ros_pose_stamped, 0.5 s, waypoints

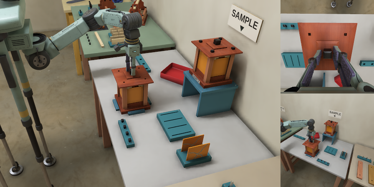R 670 -278 208, 0 1 -100, 0 100 1, 35. Base. Camera 374 -1323 859, 25 77 -59, 95 -30 2
pose: {position: {x: 0.6703, y: -0.2776, z: 0.2077}, orientation: {x: -0.002, y: -1.000, z: -0.003, w: 0.002}}
gripper: {position: 0.0350}
base: {forward: 0.0000, left: 0.0000, turn_left: 0.000}

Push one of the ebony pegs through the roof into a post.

pose: {position: {x: 0.6680, y: -0.2810, z: 0.2415}, orientation: {x: -0.002, y: -1.000, z: -0.002, w: 0.002}}
